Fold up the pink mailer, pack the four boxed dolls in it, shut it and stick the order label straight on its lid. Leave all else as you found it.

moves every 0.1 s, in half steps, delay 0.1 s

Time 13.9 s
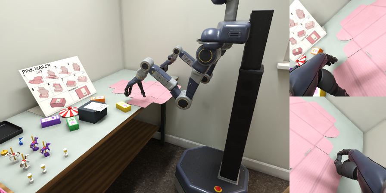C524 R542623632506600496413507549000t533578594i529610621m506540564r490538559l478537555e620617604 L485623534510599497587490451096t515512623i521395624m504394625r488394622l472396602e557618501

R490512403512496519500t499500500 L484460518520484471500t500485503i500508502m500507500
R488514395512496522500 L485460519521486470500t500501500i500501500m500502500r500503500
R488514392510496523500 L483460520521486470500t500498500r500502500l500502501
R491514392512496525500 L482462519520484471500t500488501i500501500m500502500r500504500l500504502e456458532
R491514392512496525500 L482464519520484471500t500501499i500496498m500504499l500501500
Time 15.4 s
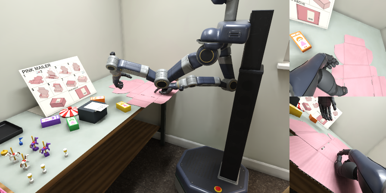C524 R532640565458588520420453537000t533578595i529610622m506540564r490538559l478537555e651620564 L466604552566546560572439467071t515496625i521410626m504410626r488410621l473408608e525590515

R500514503513500523500 L468526518517486474500t500497500i500503500m500503500r500503500l500502501
R500514503514500525500 L472542520512490481500t500489500i500505500m500504500
R498514504514500525500t500498502 L479550516508492488500t500499500i500501500m500501500
R498514504514500525500 L490546509
R498510504512500519500 L498532504t500504500l500499500
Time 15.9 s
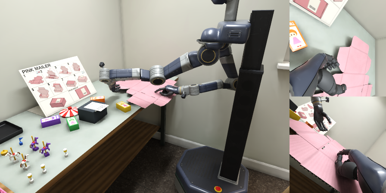C524 R531643566440574530432433530000t532580593i529610622m506540564r490538559l478537555e656619563 L458612558567521571561429464058t515488625i521416625m504415625r488413621l472411609e518583509

R500504503507500510500t500497502 L503512503l500500499
Rt500497503
R500500503500502500500
L503500500l500498499
Rt501498502 Ll500498499
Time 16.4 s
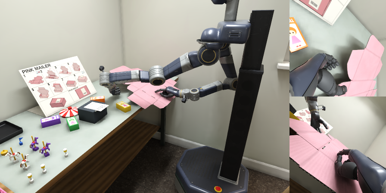C524 R530644566434567533438426526000t532578594i529610622m506540564r490538559l478537555e656619566 L457617558566522572561429465063t515492625i521414625m504414625r488413621l473415610e518583508

Rt501498502 Ll499498499
L509498510l499498499
L520496531l499498499
R501500501t500499502 L530496551l500498499
L537496561l500498499
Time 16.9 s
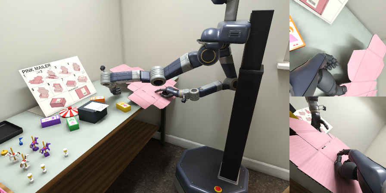C524 R530644566434567534438426526000t533577595i529610622m506540564r490538559l478537555e655619566 L459617561566522572561429465063t515492625i521414625m504414625r488413621l474417611e520585511

Rt500499501 L538498563
L534496558
R498498504497500497500 L526492541l499496499
R493492507493500490500 L518486516
R488488508492500483500t499499501 L510484499
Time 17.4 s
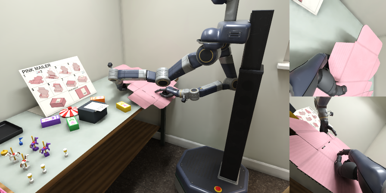C524 R530644566435568533437427527000t533578595i529610622m506540564r490538559l478537555e655619566 L468616576566522572561429465063t515492625i521414625m504414625r488413621l474419611e528590520

R490488507490502477500t499500501e484502479 L506486495
R494492503486502472500t500501500e480504483 L506488497i501500500
R499498501483500469500t500501499e472508502 L509488498
R500502503482500468500i499499500 L510490496
R501506501482500465500 L512492495
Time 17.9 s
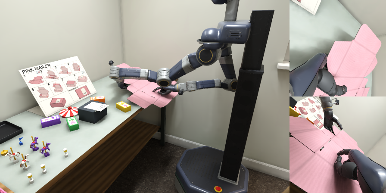C524 R529641567451584525424445534000t533577596i529611621m506540564r490538559l478537555e651620562 L470612576566522572561429465063t515492625i521414625m504414625r488413621l474418611e530591521

R500510500483500464500i499497501 L516490491i500501500
R501512501483500464500i500497501 L522484488
R504516502487500471500 L520486490
R506518503494500481500i502496502 L510492496i499504501l498495499
Ri502495503 L504496499
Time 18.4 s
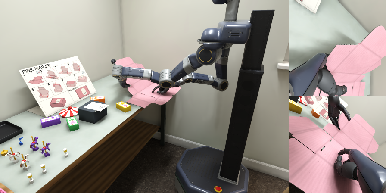C524 R530640566472595512413470540000t532578595i527615618m506540564r490538559l478537555e637624578 L474609573566522572561429465064t515492625i521413625m504413625r488413621l474416611e534594522

Ri502493504 Li499503500l498495499
Ri502493504 Lm500502501l498496498
Ri502491504 Ll499497499
Ri502489505 L504496496501502507500i500502500
Ri502487505 L516490485504504526500
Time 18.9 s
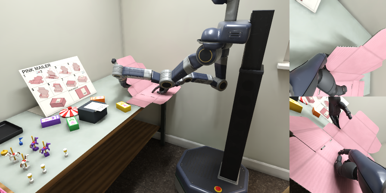C524 R530640566473595512413470540000t532578595i528616619m506540564r490538559l478537555e637624578 L475609573566522572561429465063t515492625i520414625m504413626r488413621l472412609e534594522

L528486477507506540500
L532484476508506541500m500502499
R504518499i500487505 L531486475507506537500i501502500e541532498
Ri500486505 L530490473505506536500e540530496
Ri500485505 L530494473505506536500
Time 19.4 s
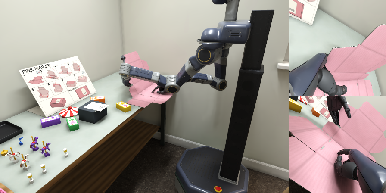C524 R529640567473595512413470540000t532578595i530615620m506540564r490538559l478537555e636624578 L481607568560538571578454459063t515492625i521415626m504414625r488413621l472411609e543602522

L531496472507506537500i500501500
Ri499484505 L531500472508506536500
Ri499483506 L530502473507506534500
Ri499482506 L529504476506504533500t500503500i499498500m500498500r500497500l500498499
L529504476504506529500i499497500
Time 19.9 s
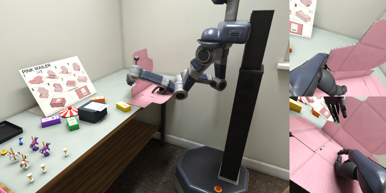C524 R529640567473595512413470540000t532578595i530614620m506540564r490538559l478537555e636624579 L488607561548552571587486452063t515492625i522414626m504414625r488413621l472411609e555612517

L525504477502510523500t500506500i499495500m499495500r500495500l500495498
Ri498482505 L521502481496514517500i499496500m499496500r500496500
L519502482492520512500t500505500i500494500m500494500r500495500l499493497
Ri498481505 L518502484490522512500m500495500
Ri498479505 L518502484490522512500t500505499i500495499m500494499r500495500l499493497
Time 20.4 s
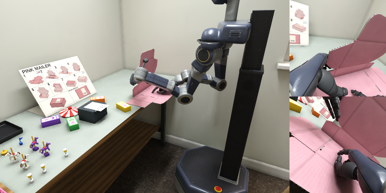C524 R529640567472595512413470540000t532578595i529613620m506540564r490538559l478537555e636624579 L495608555543562565582503443078t515499625i521405625m503406625r488407622l473409608e559616512

L518502484490522512500t500504500
Ri498479506 L518504484490522512500t500505500i500496500m500495500r500495500l499493497
Ri498479506 L516506485491522511500
Ri498478506 L516506485491522511500t500505499i500498500m500495500r500495500l500494497
L516506485490524512500i500501500
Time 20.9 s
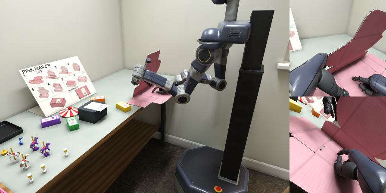C524 R529640567472595512413470540000t532578595i529612620m506540564r490538559l478537555e636624579 L499609550547573550568506427095t515506624i521395624m504396625r488400622l472401605e556615511

Ri498477506 L515508487490524512500t500505499i500499500m500495500r500495500l500496498
L512514489490524512500m500499500r500496500
Ri498476506 L508520490488524514500m500501500
L504522496489526518500i500504501
L503524503492528521500m500502501
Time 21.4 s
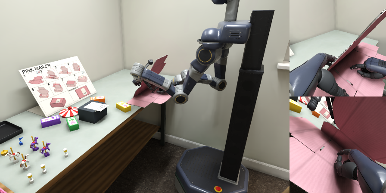C524 R529640567472595512413470540000t532578595i529611621m506540564r490538559l478537555e636624579 L502613546546583532549506413096t515512623i521391623m504392625r487393622l472396603e553614509

Ri498476506 L500522506493530522500i500504501
L498522507495530521500i500504501
Ri497475506 L497520508495528521500i500505502
L495520510495528524500i500506502
L495518510495530524500i500507502
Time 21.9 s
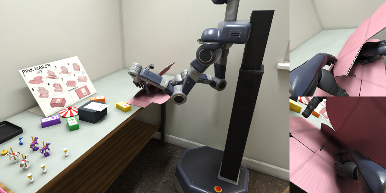C524 R529640567472595512413470540000t532578595i529611621m506540564r490538559l478537555e636624579 L501619546535593515522508403096t515512623i521395624m504394626r487393622l472396602e551614508

L494518511496530522500
L492518512495528524500i500505501
Ri498475505 L494520514495528524500i500505501
Ri498474505 L495520515493528522500i500506502
L498522513492528521500i501508502
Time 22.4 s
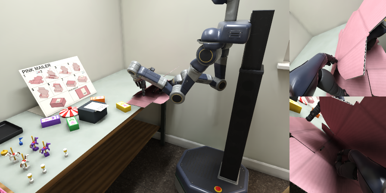C524 R529640567472595512413470540000t532578595i529611621m506540564r490538559l478537555e636624579 L498623549515599506493507401096t515512623i520399625m504394626r487393622l472396602e548613508

L505528506491526519500i502508502
Ri497475505 L511530501492522515500i503509502
L511528498491512508500
Li506510503
L510522499i507511503
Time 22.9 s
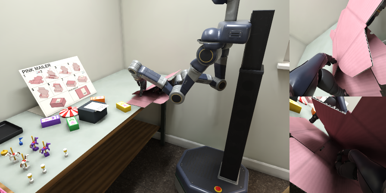C524 R529640567472595512413470540000t532578595i529610621m506540564r490538559l478537555e635624579 L496625551500600505474504403096t515512623i516398625m503394626r487393622l472396602e548613507

hold
Ri497474505 Li508511503
Li507510503
hold
Li507510502
Li508510502
hold
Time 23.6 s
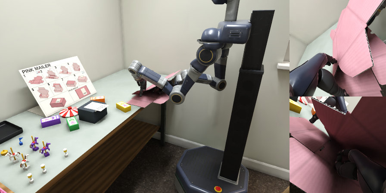C524 R529640567472595512413470540000t532578595i529610621m506540564r490538559l478537555e635624579 L496625551499600505475505403096t515512623i517399625m504394626r487393622l472396602e549613507

Li509510503
Li509511503
Li509511503
Li510511503
Ri498475505 Li510511502
hold
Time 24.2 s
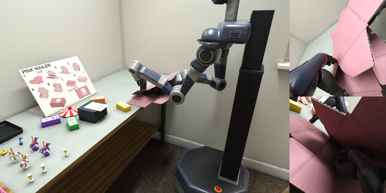C524 R529640567472595512413470540000t532578595i528609621m506540564r490538559l478537555e636624579 L496625551499600505475505403096t515512623i519399626m504394626r487393622l472396602e549613507

Li509510502
hold
Li509511503
hold
hold
Ri498476506 Li509511502
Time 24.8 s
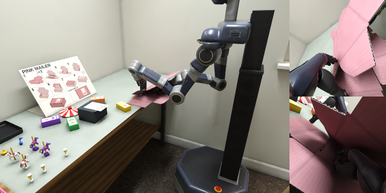C524 R529639567472595512413470540000t532578595i529609621m506540564r490538559l478537555e636624579 L496625551499600505476505403096t515512623i521399626m504394626r487393622l472396602e549613507

hold
Li509510502
Ri498477505
hold
Ri498478505 Li509511502
hold
hold
hold
Ri498479504
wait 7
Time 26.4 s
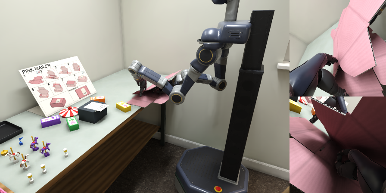C524 R529639567472595512413470540000t532578595i529610621m506540564r490538559l478537555e636624579 L496625551499600505476505403096t515512623i521398625m504394626r487393622l472396602e549613507

hold
Ri499479505
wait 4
L493508493
L469494490
L443484482
L423480472i501510502
Ri497480505 L414484468i498505502
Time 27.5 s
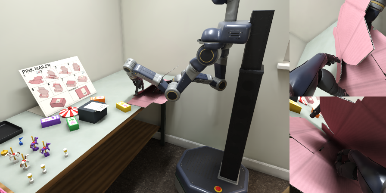C524 R529639567472595512413470540000t532578595i530609621m506540564r490538559l478537555e636624579 L487623549501600501474501404096t515512623i530407627m504394626r487393622l472396602e542609508

R506522497 L414490465i497503501
R503510497499500493500 L418494464i497500500
R503498497500498500500 L425496465i496490498
R508492500500488503500 L439498472i495483496
R514488503503478506500i499488502 L457496477i496485496
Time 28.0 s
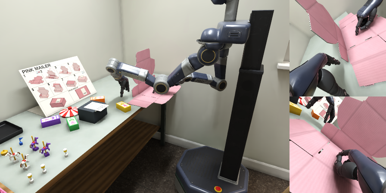C524 R528638567470595512413468538000t532578595i527600625m506540564r490538559l478537555e636624578 L464621539501600500473500404096t515512623i524406628m504394626r487393622l472396602e525595505

R518484508502472509500i500494501e561482409 L479496486
R518482511504472510500i501503499
R516482512505472512500i502514497 L501500501
R515484511502472511500i501516496
R515482511502472511500
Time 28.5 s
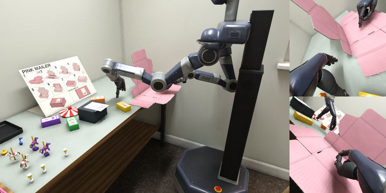C524 R532633568459591505410459514000t532578595i528601624m506540564r490538559l478537555e650620560 L460620537500600500473500404096t515512623i521396625m504394626r487393622l472396602e520591503

R512482508504474510500i500506498
R508488503501484507500
R504496502500494503500
hold
hold
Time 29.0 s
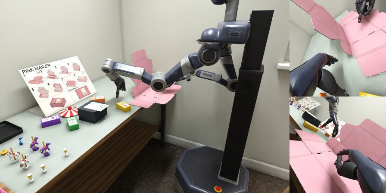C524 R534630570453588500412453499000t532578595i529610621m506540564r490538559l478537555e654619561 L460620537500600500473500404096t515512623i521396625m504394626r487393622l472396602e520591503

hold
hold
R503500500
L503498500
hold
R503500500
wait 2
R503494500 L503494500e501492507
R503482500e500482500 L503482500e501478507
R503466500e500466500 L503464500e500464503
R503454500e499460501 L503452500e497456500
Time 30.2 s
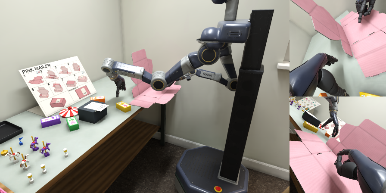C524 R534628570454589500411454500000t532578595i529610621m506540564r490538559l478537555e654617561 L460619537500600500473500404096t515512623i521396625m504394626r487393622l472396602e521589504

R501450499e497460503 L503450500e497454500
R500454500e497460503 L503454500e497456500
R501464501e500458500 L503462500e500458500
R503480500e501470499 L503478500e500472500
hold
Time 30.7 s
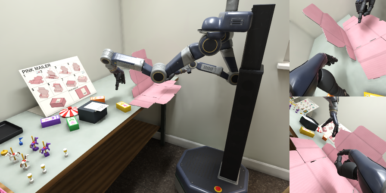C524 R534616570454589500411454500000t532578595i529610621m506540564r490538559l478537555e654606561 L460606537500600500473500404096t515512623i521396625m504394626r487393622l472396602e521577504

hold
hold
hold
L503498500
B495502500
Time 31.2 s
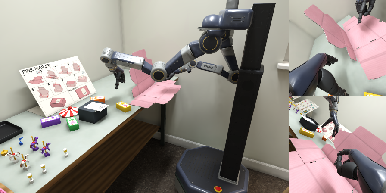C524 R534616570454589500411454500000t532578595i529610621m506540564r490538559l478537555e655604560 L460606537500600500473500404096t515512623i521396625m504394626r487393622l472396602e521576504

B483507500
B469512500
B460515500
B459516500
R501500499 B467513500
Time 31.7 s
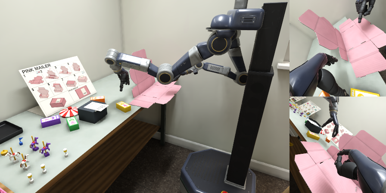C524 R544615558453588500412453499000t532578595i529610621m506540564r490538559l478537555e663604550 L470606525500600500473500404096t515512623i521396625m504394626r487393622l472396602e529577494

B482507500
hold
hold
hold
hold
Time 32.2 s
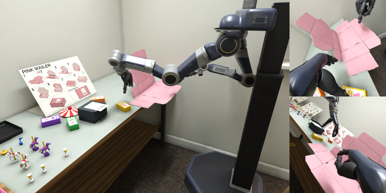C524 R547616553454589499411454500000t532578595i529610621m506540564r490538559l478537555e668604543 L473606521500600500473500404096t515512623i521396625m504394626r487393622l472396602e535576487

R507494493501500501500
hold
hold
hold
hold
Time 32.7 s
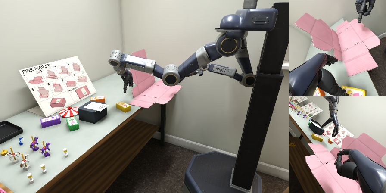C524 R548616552453588500412453499000t532578595i529610621m506540564r490538559l478537555e668604543 L474606520500600500473500404096t515512623i521396625m504394626r487393622l472396602e535576487

hold
Rt500498503m500500501
Rt499483517i498499501m500499514r500499503l500499501
Rt494455529i495497502m499513543r500498528l502495514
Rt488431526i493496502m499547556r498530559l499509543
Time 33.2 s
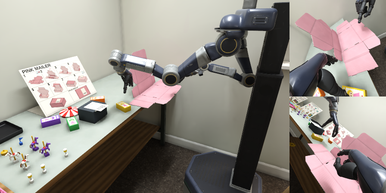C524 R548616552453588500412453500000t532568606i527610622m506538574r490536561l478536556e668604543 L474606520500600500473500404096t515512623i521396625m504394626r487393622l472396602e535576487

Rt486435512i495497502m499558542r496562556l494545551
Rt488454499m499545516r498561530l493566531
Rt493476496m500524501r500535504l496552504
Rm500513499r501517498
Rr500510498l500510496
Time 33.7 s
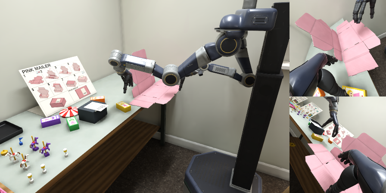C524 R548616552453588500412453499096t515490624i521606624m504601626r488598623l472596606e668604543 L474606520500600500473500404096t515512623i521396625m504394626r487393622l472396602e535576487

Lr500501500
R510506502500500503500l500504498 L513510505m500501500
R521516505500502506500 L531528513500498500500i500501500l500501500
R531524507500502508500 L547546522500496500500t500497501i500502501r500502500l500501501
R539532510501502510500 L558558528500496500500t500486503i500507502m500503500r500503500l500502501
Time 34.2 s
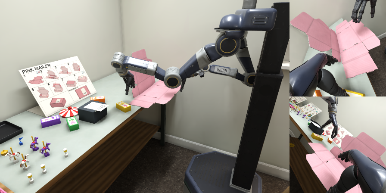C524 R551619553450587500413450500096t515488623i521606624m504606625r488607621l472604602e674601540 L479612522500600500475500403096t515511623i521399626m504395626r488395622l473398604e540583488

R545538513501502513500 L563558540t500497501i500499500m500501500
R548540513501502513500 L561548552t500487502i500507501m500506500r500502500
R550542514501504513500 L556532568500502500500t500505499i500497499m500502500r500501500
R550544514501504513500 L549518580500504500500t500505499
R549544515501504513500 L544508587500506500500i500495499
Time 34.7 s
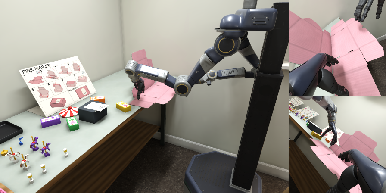C524 R562629556441581502419441502096t515488623i521606624m504606625r487607621l472604602e689595547 L494623536500600500475500403088t515504625i521401626m504399626r488398622l472399604e552592491

R545544513499504514500 L543506588500506500500i500499500l499497499
R539550507501504516500 L543504588500506500500t500498501i500502501m500501500l499500500
R531556499502504517500 L544504587501508501500t500492502i500505501m500502500r500501500l500502501
R520558490502504517500 L543506585501508501500t500497501i500499500m500501500
R511558482501504516500 L543504585501506499500t500491502i500502501m500503500r500501500
